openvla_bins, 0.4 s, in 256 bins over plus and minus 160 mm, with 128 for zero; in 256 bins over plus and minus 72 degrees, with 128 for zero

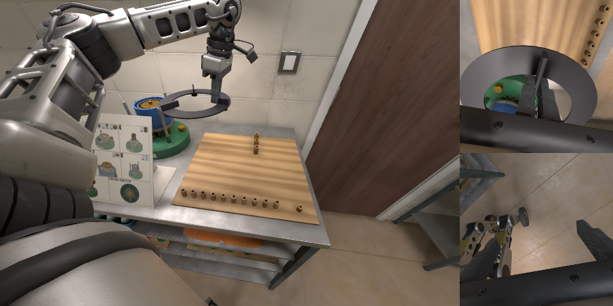R 432 276 89, 0 75 66, 84 36 -41, 110. L -46 -173 484, -16 71 68, -29 63 -72, 6. Base. Head 33 41. Camera 480, 0 -75 -66

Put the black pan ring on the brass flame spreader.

128 128 128 128 128 128 255 62 98 139 128 144 142 0 128 128 128 128 128
